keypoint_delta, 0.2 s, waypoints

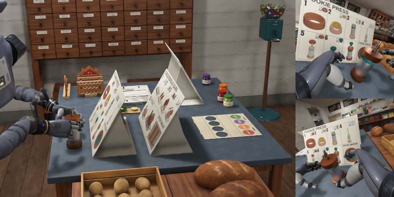R -359 794 1709, 11 59 80, 99 -11 -5, 84, tips 15 -3 124, 24 96 125, 6 96 125, -10 40 66, -21 39 60. L -373 843 1852, 30 58 -76, -95 11 -30, 88, tips 15 5 124, 21 -98 125, 4 -98 126, -13 -98 122, -27 -97 106. Camera 1731, 0 36 93, 100 1 0

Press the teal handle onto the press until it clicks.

R501514501496495505505494503t500499500i500500500m500500500r500500500l500500500 L500501500496500499505499502t500501500i500500501m500500500r500500500l500500500
